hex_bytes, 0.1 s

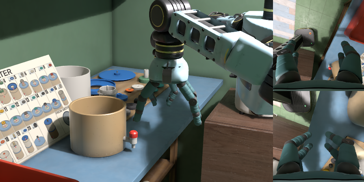R 94 508 1436, 0 100 -1, -100 0 4, 34, tips 18 -25 131, 19 25 131, -19 25 132, -19 -24 131. L 71 344 877, 0 100 0, -99 0 13, 112, tips 18 66 131, 19 -66 131, -19 -66 131, -19 66 131. Base. Camera 640, 0 31 95, 100 -1 0

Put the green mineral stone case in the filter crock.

74D7F38058068028ECB418008008008008008008008008008008008007FC8017FF800800800000800800800800800800800800800800800800800800800
